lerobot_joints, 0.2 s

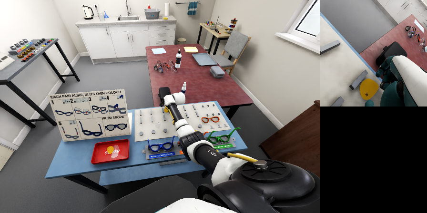R joints 33 10 57 13 -53 -8, 613 -323 17, 0 0 -100, 100 1 0, 32, tips 15 14 109, 16 79 110, 6 43 74, -10 40 66, -21 39 60. Torso joints 462. Base. Head -23 47. Camera 65 -35 714, 63 -26 -73, -39 -92 0
{"j1.pos": 32.9, "j2.pos": 10.4, "j3.pos": 56.9, "j4.pos": 13.3, "j5.pos": -53.3, "j6.pos": -7.6, "grip.pos": 34, "thumb_x.pos": 15.1, "thumb_y.pos": 14.2, "thumb_z.pos": 108.7, "index_x.pos": 15.5, "index_y.pos": 79.5, "index_z.pos": 109.8, "middle_x.pos": 6.2, "middle_y.pos": 43.5, "middle_z.pos": 74.4, "ring_x.pos": -9.9, "ring_y.pos": 40.2, "ring_z.pos": 66.4, "little_x.pos": -21.4, "little_y.pos": 39.0, "little_z.pos": 60.0, "t1.pos": 462.4, "forward.pos": 0.0, "left.pos": 0.0, "turn_left.pos": 0.0, "pan.pos": -22.9, "tilt.pos": 47.1}

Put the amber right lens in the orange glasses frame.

{"j1.pos": 33.1, "j2.pos": 10.3, "j3.pos": 54.8, "j4.pos": 13.5, "j5.pos": -51.5, "j6.pos": -8.1, "grip.pos": 34, "thumb_x.pos": 15.2, "thumb_y.pos": 13.7, "thumb_z.pos": 109.2, "index_x.pos": 15.5, "index_y.pos": 79.5, "index_z.pos": 109.7, "middle_x.pos": 6.2, "middle_y.pos": 43.5, "middle_z.pos": 74.5, "ring_x.pos": -9.9, "ring_y.pos": 40.2, "ring_z.pos": 66.5, "little_x.pos": -21.3, "little_y.pos": 38.6, "little_z.pos": 59.3, "t1.pos": 462.4, "forward.pos": 0.1, "left.pos": 0.2, "turn_left.pos": 0.0, "pan.pos": -22.9, "tilt.pos": 47.1}
